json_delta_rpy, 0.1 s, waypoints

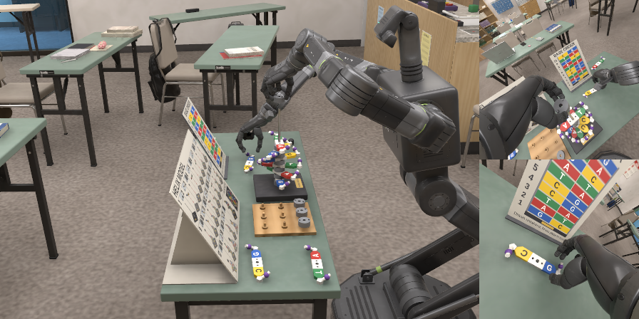R 556 -276 53, 0 0 -100, 98 -18 0, 38, tips 15 20 125, 24 73 125, 7 74 126, -10 41 66, -22 39 59. L 462 -27 337, -7 -29 -95, -97 23 0, 26, tips 15 -25 124, 24 -66 125, 6 -67 125, -10 -42 56, -22 -42 51. Base. Camera 553 1537 821, 2 -91 -41, -100 -1 -3

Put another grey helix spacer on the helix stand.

{"right": {"position": {"x": 0.6, "y": 0.7, "z": 0.2}, "grip": 0.41, "thumb": {"thumb_x": 0.1, "thumb_y": -1.1, "thumb_z": 0.0}, "index": {"index_x": -0.1, "index_y": 0.6, "index_z": 0.0}, "middle": {"middle_x": 0.0, "middle_y": 0.1, "middle_z": 0.0}, "ring": {"ring_x": 0.1, "ring_y": 0.2, "ring_z": -1.3}, "little": {"little_x": 0.2, "little_y": -0.1, "little_z": 0.0}}, "left": {"position": {"x": -0.1, "y": -2.2, "z": -11.1}, "rotation": {"roll": -0.2, "pitch": 0.0, "yaw": 0.1}, "grip": 0.13, "thumb": {"thumb_x": 2.0, "thumb_y": -21.7, "thumb_z": -6.8}, "index": {"index_x": -1.9, "index_y": 11.2, "index_z": -3.6}, "middle": {"middle_x": -0.4, "middle_y": 11.0, "middle_z": -3.8}, "ring": {"ring_x": -0.1, "ring_y": -0.2, "ring_z": -0.3}, "little": {"little_x": 0.4, "little_y": 0.0, "little_z": 0.0}}, "base": {"forward": 0.2, "left": -0.1, "turn_left": 0.0}}
